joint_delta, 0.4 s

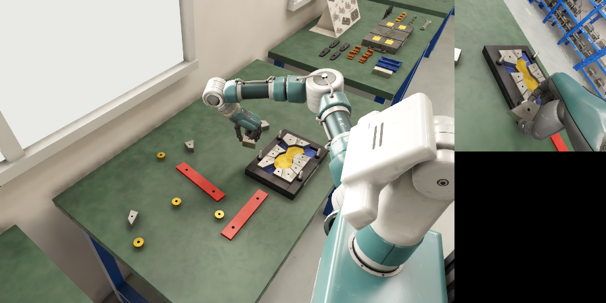R joints 107 68 -121 79 91 -116 168, 411 -504 959, -5 -1 -100, -94 -34 5, 22, tips 15 21 124, 14 71 125, 7 45 63, -10 42 56, -22 42 51. Torso joints 691. Base. Camera 177 309 1696, 26 -67 -69, -92 -38 2

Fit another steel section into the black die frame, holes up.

R626582350443540495527485t502522495i503477494m500499500r500500500l501499501 B500500500
